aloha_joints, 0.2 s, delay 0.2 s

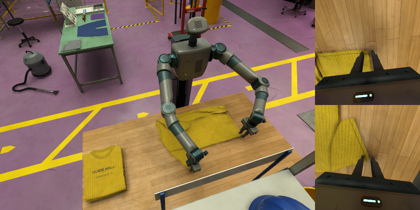R joints 76 18 -84 35 -97 84 -73, 784 -275 26, -9 0 -100, 100 0 -9, 26. L joints 67 34 -76 81 -105 91 136, 658 232 28, -9 -1 -100, 100 1 -9, 28. Torso joints 735. Base. Camera 1170 -584 1248, -64 15 -75, 28 96 -4
[1.168, 0.588, -1.321, 1.414, -1.839, 1.592, 2.366, 0.22, 1.325, 0.318, -1.470, 0.613, -1.697, 1.472, -1.280, 0.20, 0.735, 0.000, 0.000, 0.000]

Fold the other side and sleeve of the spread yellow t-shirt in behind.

[1.168, 0.588, -1.321, 1.414, -1.839, 1.592, 2.366, 0.22, 1.315, 0.309, -1.471, 0.594, -1.699, 1.460, -1.291, 0.20, 0.735, 0.000, 0.000, 0.000]
